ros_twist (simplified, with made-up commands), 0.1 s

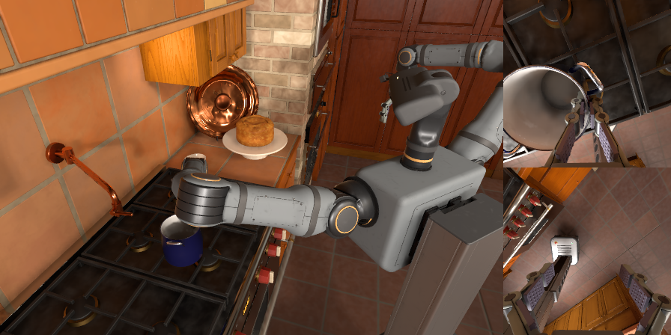R 402 -336 403, 0 0 -100, 0 -100 0, 106. L 460 440 168, 15 6 -99, 42 -91 1, 5. Camera -344 629 900, 75 -38 -54, -45 -89 0

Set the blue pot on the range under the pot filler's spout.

right_twist: {linear: {x: 0.000, y: 0.000, z: 0.000}, angular: {x: 0.00, y: 0.00, z: 0.00}}
right_gripper: {position: 0.106}
left_twist: {linear: {x: 0.027, y: 0.231, z: -0.029}, angular: {x: -0.03, y: -0.04, z: 0.49}}
left_gripper: {position: 0.000}
